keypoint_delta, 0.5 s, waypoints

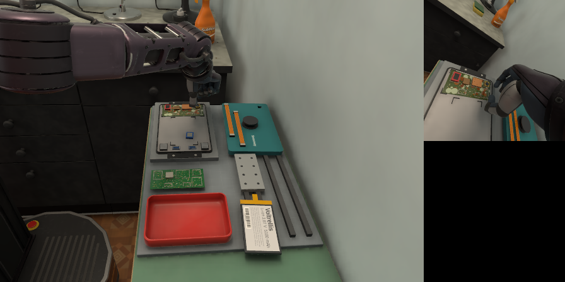R -15 380 634, -2 100 0, 32 0 95, 10, tips 14 23 90, 15 56 92, 5 36 63, -8 34 56, -18 33 50. Base. Camera 1317, 3 61 79, 100 -5 0

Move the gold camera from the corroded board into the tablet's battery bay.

R500500533517501492493501504t500500501i500500500m500501500r499500500l500500500 B500500500
